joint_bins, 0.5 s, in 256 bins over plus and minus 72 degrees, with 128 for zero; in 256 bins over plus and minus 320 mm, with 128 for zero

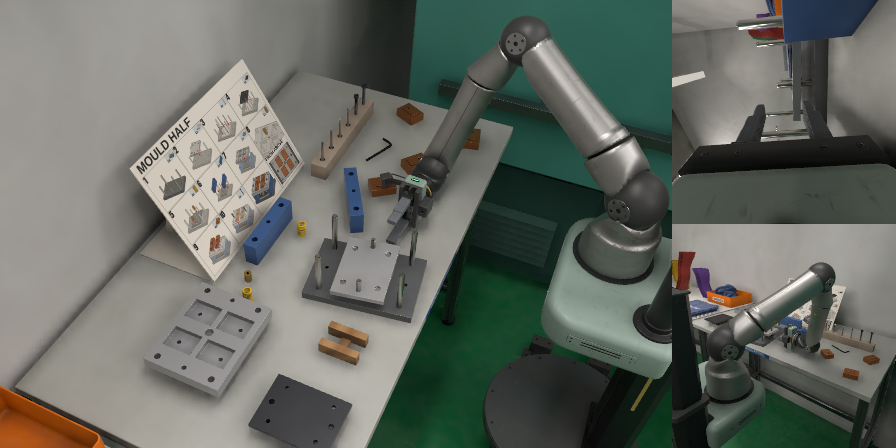R joints 29 54 23 116 74 75 -74, 481 149 923, 6 100 0, 0 0 -100, 50. Torso joints 508. Base. Camera 157 1128 1991, 30 -63 -72, -91 -42 0

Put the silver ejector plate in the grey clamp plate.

128 128 128 128 128 128 128 116 128 128 128 128
